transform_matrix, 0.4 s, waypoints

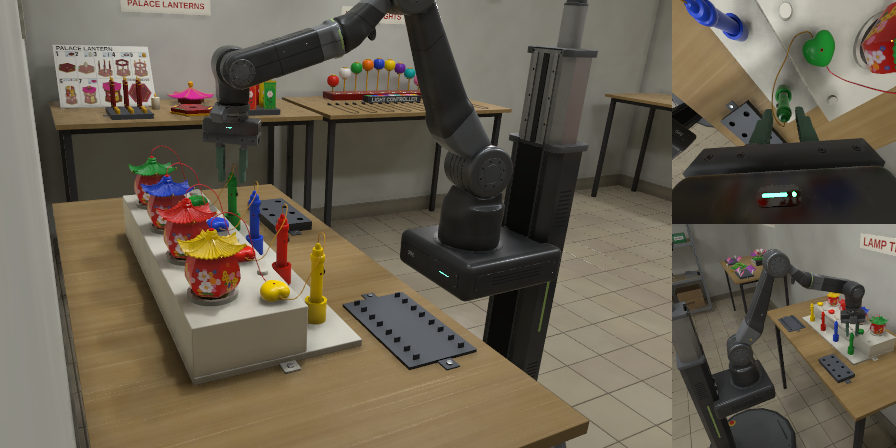R 597 -151 131, 1 -2 -100, 86 -52 2, 32. Base. Camera 977 973 460, -46 -82 -34, -88 48 5
matrix: 0.517 0.856 0.011 0.597 0.856 -0.516 -0.017 -0.151 -0.009 0.018 -1.000 0.131; gripper: 0.032
base: 0.000 0.000 0.000

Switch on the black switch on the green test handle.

matrix: 0.520 0.854 0.018 0.597 0.854 -0.520 -0.023 -0.150 -0.010 0.027 -1.000 0.150
